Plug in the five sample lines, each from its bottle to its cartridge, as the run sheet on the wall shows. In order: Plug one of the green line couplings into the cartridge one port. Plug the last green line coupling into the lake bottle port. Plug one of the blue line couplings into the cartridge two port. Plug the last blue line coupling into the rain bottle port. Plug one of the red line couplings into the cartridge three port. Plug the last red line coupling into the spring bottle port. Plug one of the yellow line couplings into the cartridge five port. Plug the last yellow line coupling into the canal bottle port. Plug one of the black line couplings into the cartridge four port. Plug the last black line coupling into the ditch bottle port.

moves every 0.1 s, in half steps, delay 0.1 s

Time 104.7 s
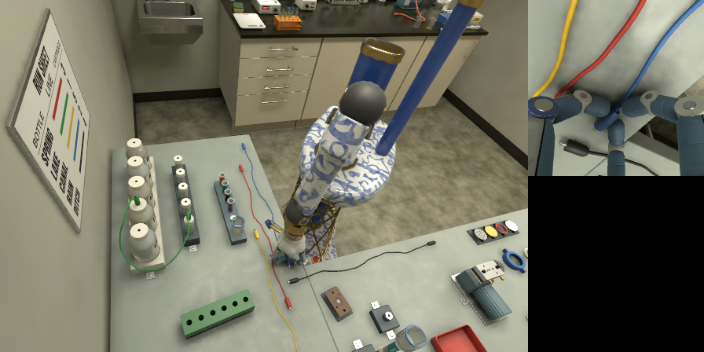C548 R545724361506600494592497538015t500485633i513508633m486508633e561585384

Ri496497500m499500499
Ri496497500
Ri495497500
Ri495497500
Ri495497500
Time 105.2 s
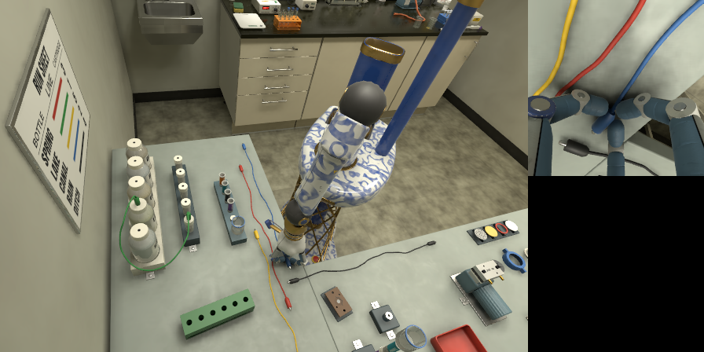C548 R545724361506600494592497538013t500482633i507504633m485509632e561585384

Ri495497499
Ri495497499
Rt500503498i497499497m503498498
Rt500503500i498499500m502499500
Rt500506500m504498501
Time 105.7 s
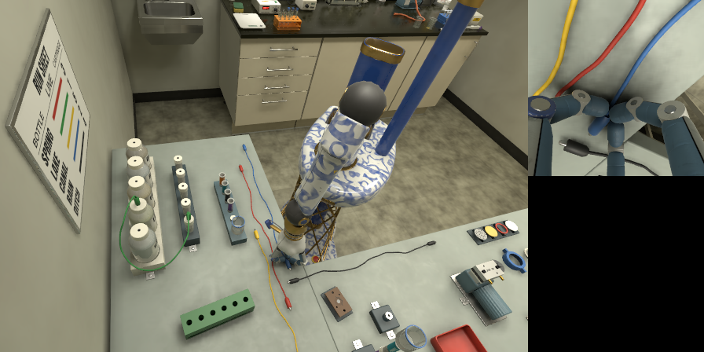C548 R545724361506600494592497538006t500484632i501501632m486508631e561585384

hold
Rt500506500m504498501
Rt500503498i497498498m502499499
Rt500505496i494495495m505496496
Rt500508495i492493493m508495494
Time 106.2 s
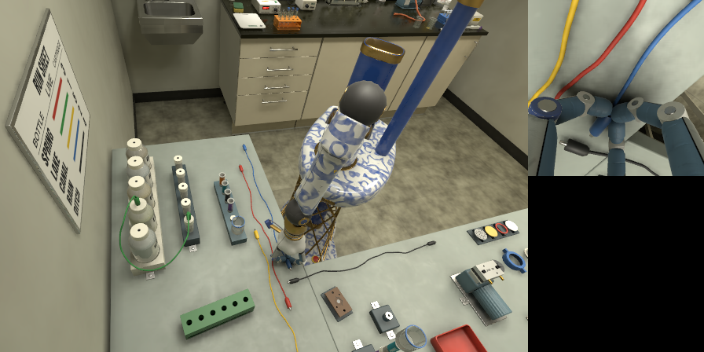C548 R545724361506600494592497538004t500487634i501502634m488507633e562585384

Rt500508495i491494492m508495494
hold
R500496500t500506496i494495495m504497497
R500490500t500505497i495496496m503498498
R500480500
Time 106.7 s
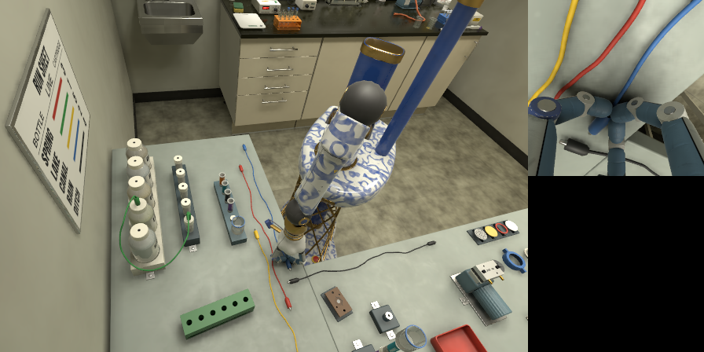C548 R545724361506600494592497538002t500487634i501502633m490506632e562585384

R500470500
R500460500
R500454500
R500468500
hold
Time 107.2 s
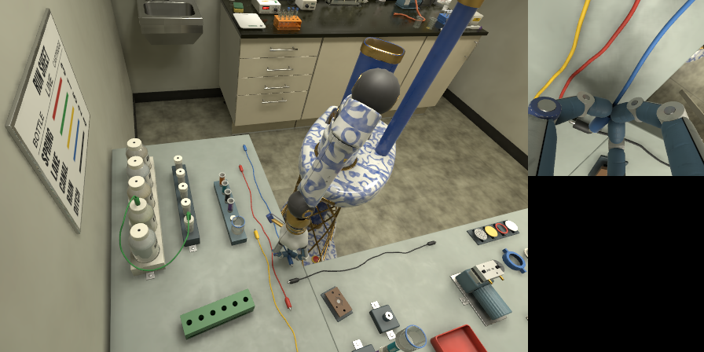C548 R545715361506600493592497538002t500487634i501502633m490506632e567579388

R500500500
hold
R500492503500502500500
R497456511500512500500
R496416524501524499500e539446552
